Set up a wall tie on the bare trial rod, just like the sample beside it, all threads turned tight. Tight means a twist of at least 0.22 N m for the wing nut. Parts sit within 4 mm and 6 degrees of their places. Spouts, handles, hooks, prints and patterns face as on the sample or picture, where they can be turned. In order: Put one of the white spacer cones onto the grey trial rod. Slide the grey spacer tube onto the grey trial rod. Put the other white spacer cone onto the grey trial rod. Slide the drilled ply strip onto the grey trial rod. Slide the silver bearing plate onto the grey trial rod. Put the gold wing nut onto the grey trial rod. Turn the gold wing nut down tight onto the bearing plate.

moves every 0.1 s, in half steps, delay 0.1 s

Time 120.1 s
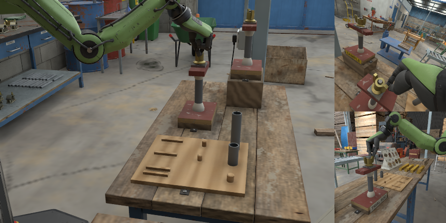C522 R526569555501597526600500498000t509544623i518551626m507544572r490540565e440556519

R483500512500494502500t504507498i501489496m500500497r500500497
R491500509t504506498i500492497m500500497
R496500504500498500500t504499501i498503501r500501499
R498500502t504500501m500500501r500500501
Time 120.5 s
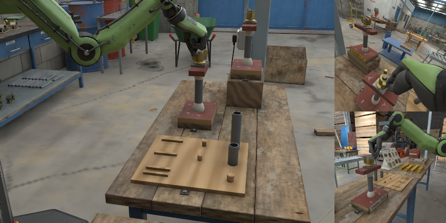C522 R522569557499597526600500501000t510543623i520547624m507544570r490540562e437558520

Ri498502501m500500503r500500502
Rt505509498i499493497m500500502
Rt506514496i501487495m500500498r500501498
Rt505510496i501490496r500500497
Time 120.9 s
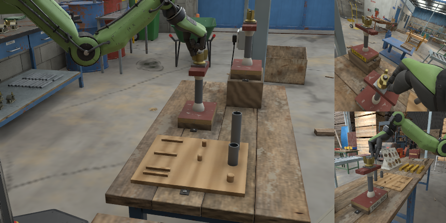C522 R522569557499597526600500501000t510543624i518550625m507544572r490540564e437558520

Rt505502499i501498499m500500497r500500497
R498500504t505497500i500503501m500500498r500500498
R495500507500498500500m500500501r500500501
R493500511500496500500m500500503r500500503
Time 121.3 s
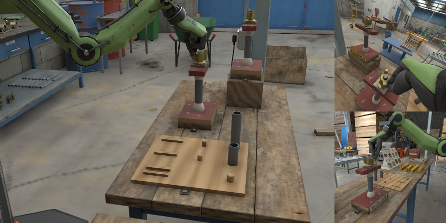C522 R522569557499597526600500501000t509541624i518548625m507544568r490541561e437558520

R493500513500496500500t504505499i501498499
R495502513500496500500m500500501r500500501
R497502512500496500500m500500498r500500499
R498502514500496500500i500497499r500500498
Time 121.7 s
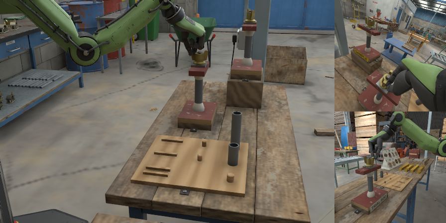C522 R521569559499597526600500504000t512542623i519551625m507544571r490541563e437558521

R498500514500496500500
R500500514500496500500i500497499m500500499
R500500514500496500500t502503499
R502500516500496500500r500501499
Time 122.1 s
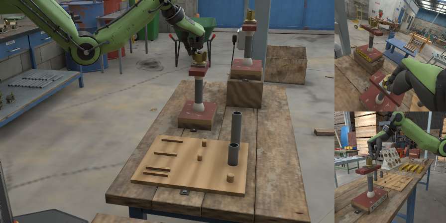C522 R521570561498597526600500507000t512542623i519551625m507544569r490541561e437557523

R504500514
R506500513500498500500
R500500500500500500500i500499500
Rt503504498i501500500
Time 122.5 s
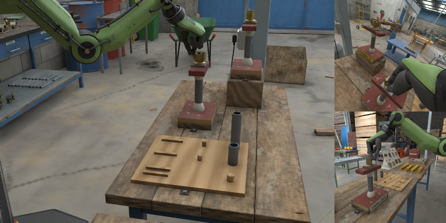C522 R521570563497597526600501509000t511541624i519549625m507544569r490542560e437557524

hold
Rt502503499
Rt502502499i500502500r500499501
Rt502503499i500502500m500500501
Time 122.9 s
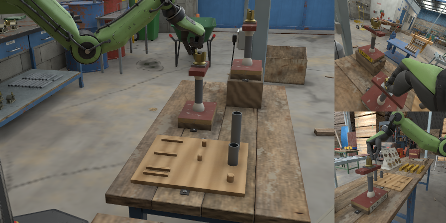C522 R521570563497597526600501508000t511541623i520548625m507544569r490542560e437557524

Rt502503499
hold
R500500502m500500499
R503500506500498498500m500500499
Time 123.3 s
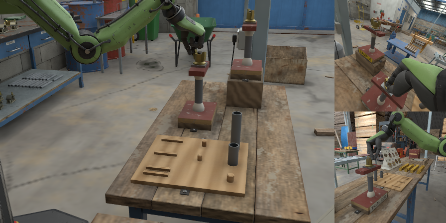C522 R521570563497597526600501508000t511540623i520548625m507544569r490541561e437557524

R505500509
R507500511500498498500r500500499
R508500513500498500500
R508498515500498500500
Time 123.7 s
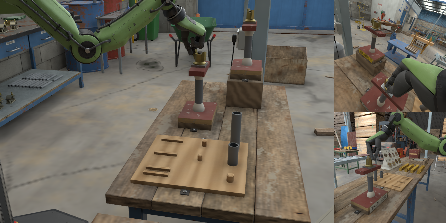C522 R521570564498597525600500510000t511539623i520546624m507544569r490541561e437557524

R506498515
R506498515t502505498i501506502
Rt502505498
Rt502505498i501507502
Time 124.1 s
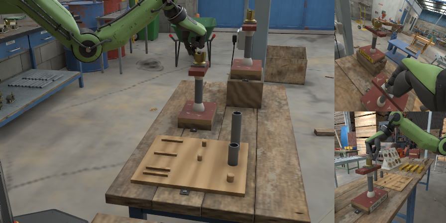C522 R522570564497597525599500511000t510538623i520544623m507544569r490541560e438556525

Ri501508502
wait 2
R506498513t502505499
R506498517500498498500
R506498519
R508498519t502505498i502510503
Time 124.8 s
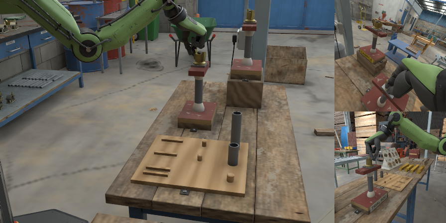C522 R522570565497597525599500511000t510537623i520542623m507544569r490541560e438556525

R508500515500500500500
hold
R509502505500500500500t502504499
R506502497i501504500
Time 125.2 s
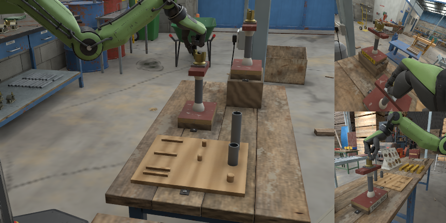C522 R522570568497597525599500512000t510539622i521546624m507544569r490541560e438555526

R501500494t503509498i501498498
Rt504515495i502492495m500501498r500501499
Rt504516496i500492496m500500497r500501498
Rr500501497
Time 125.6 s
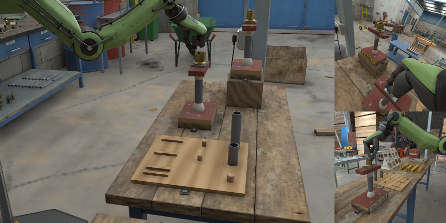C522 R522570567497597525599500512000t511540622i522541622m507544568r490541560e438555526

R504500502t504514496i500500499m500500497
R509500509i499498499r500501498
R512500515t504513496m500501498r500501498
R514500518500498500500m500501498
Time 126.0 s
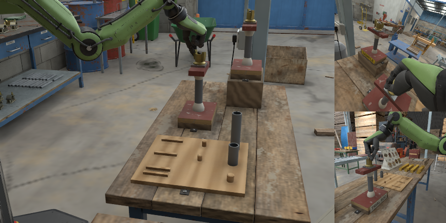C522 R522570567497597525599500512000t510543623i522540621m507544564r490542557e439554526

R514502518500498500500t507515496
R512502517
Ri499499499
Rt510519494i499499499
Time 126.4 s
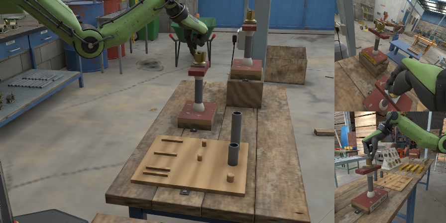C522 R523569568496597525599500513000t506539624i521538620m507545563r490543556e440553527

R510506513
Ri500498499
R509506511i500497499
hold
hold
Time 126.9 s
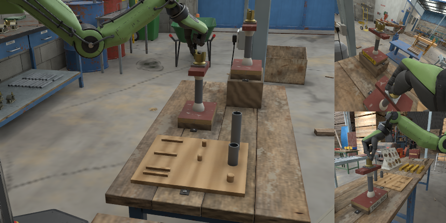C522 R523569569496597525599500513000t505539624i519537620m507545562r490543556e440553527

hold
R510506513500498498500
R510506517
R510506519
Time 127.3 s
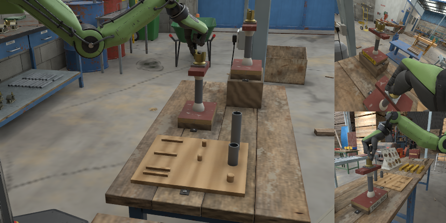C522 R523569569496597525599500514000t505539624i519536620m507545562r490543556e440553527

R512506519
hold
hold
hold
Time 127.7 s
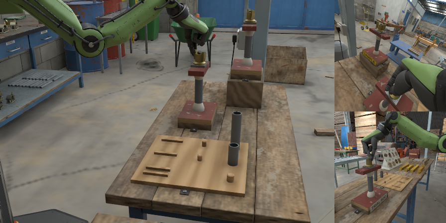C522 R523569569496597525599500514000t503538624i520535619m507545562r490543556e440553528

hold
hold
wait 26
R503504508t514529490i502492495m500500501r500500501
R494504499t514534486i503488491
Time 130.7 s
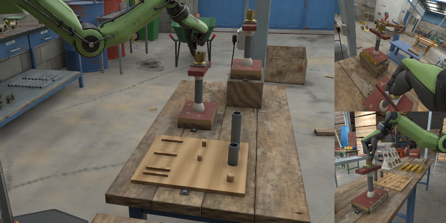C522 R523569569496597525599500514000t503538624i520535619m507545562r490543556e440553528

R489502493500502500500t513525491i501496497m500499503r500499503
R489494491t510507498i497515506m500498507r500499505
R495474493502502498500t508492502i496522509m500499506r500500507
R499456492502504500500t508489502i496525509m500500505r500499506
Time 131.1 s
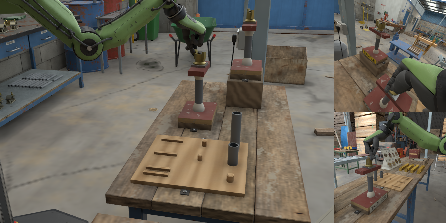C522 R521569568496597525599500514000t507548622i520532617m507544566r490542559e438555527

R501446474504512500500t506480502i497527507m500500502r500499505
R503446453506520501500t504477503i497529507m500500505r500498503
R507456435508530501500t505480502i498525504
R510464426510534501500t502491501m500500502
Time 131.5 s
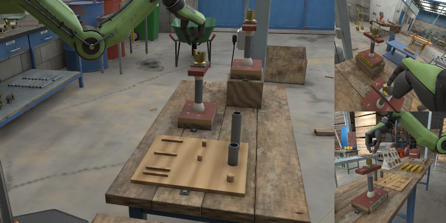C522 R521559563499596528600499505004t512532623i517559625m507543571r490541566e440554524

R509472424510536499500m500500501
R508474429510534499500
R505478441508528499500
R503482457506522499500t501501500i499499500
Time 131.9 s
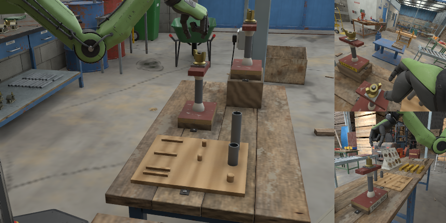C522 R523553548507594534598499481019t514523624i516570626m507543574r490540566e442555515

R503490475
hold
R500500498500500500500
hold
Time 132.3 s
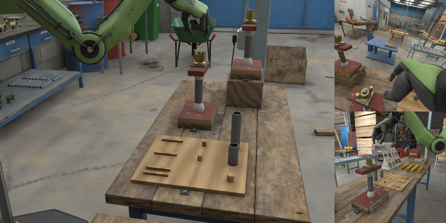C522 R524550542511593535596500471017t515524624i515570626m507543574r490540566e443555511

R500500500
hold
hold
hold
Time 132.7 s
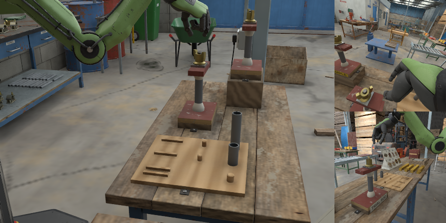C522 R524550542511593535596500471017t515524624i515570626m507543574r490540566e443555511

hold
hold
hold
hold
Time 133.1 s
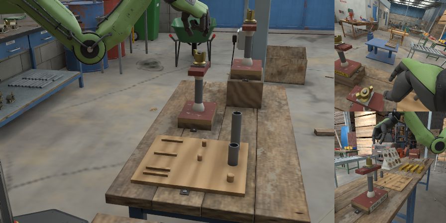C522 R524550542511593535596500471017t515524624i515570626m507543574r490540566e443555511

done
